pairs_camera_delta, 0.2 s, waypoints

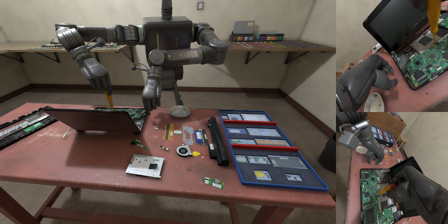R -251 -85 622, 12 80 59, 74 32 -59, 7, tips 15 30 124, 15 61 126, 7 45 63, -10 43 56, -22 41 51. L -81 -7 672, 3 84 54, 19 -53 82, 9, tips 15 -30 125, 15 -64 126, 6 -43 75, -10 -40 66, -21 -39 60. Base. Camera 399, -2 -84 -54

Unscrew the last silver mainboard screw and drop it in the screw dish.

R: position x=+2 y=+2 z=+1 rotation rx=-0.1 ry=-20.4 rz=-13.6 grip=-7 thumb thumb_x=+1 thumb_y=+10 thumb_z=-2 index index_x=+2 index_y=-10 index_z=-3 middle middle_x=+0 middle_y=+0 middle_z=+0 ring ring_x=+0 ring_y=-1 ring_z=+1 little little_x=+0 little_y=+0 little_z=+0 | L: position x=+0 y=+0 z=+0 grip=+1 thumb thumb_x=+0 thumb_y=+0 thumb_z=+0 index index_x=+0 index_y=+0 index_z=+0 middle middle_x=+0 middle_y=+0 middle_z=+0 ring ring_x=+0 ring_y=+1 ring_z=-1 little little_x=+0 little_y=+0 little_z=-1 | base forward=+0 left=+0 turn_left=+0.0
